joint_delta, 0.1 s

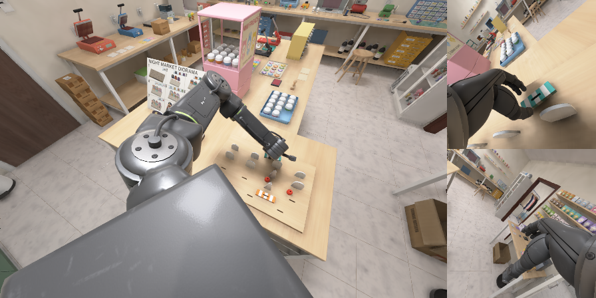R joints 12 103 15 123 78 -58 44, 480 -350 1312, 38 0 -92, 92 0 38, 81, tips 13 -10 103, 18 89 104, 3 90 105, -11 90 102, -24 88 86. L joints 77 49 -117 102 29 -70 119, 515 286 870, 4 3 -100, -78 -63 -5, 35, tips 12 -16 105, 20 -63 106, 5 -63 106, -8 -34 55, -17 -33 50. Torso joints 812. Base. Head 57 54. Camera 93 61 1473, 32 50 -80, 84 -55 0

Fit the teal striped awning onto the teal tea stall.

Rt500500500r500500500 L482489498479488512510501t500500500i500499500m500500500r500500500l500500500 B500500500 E499500
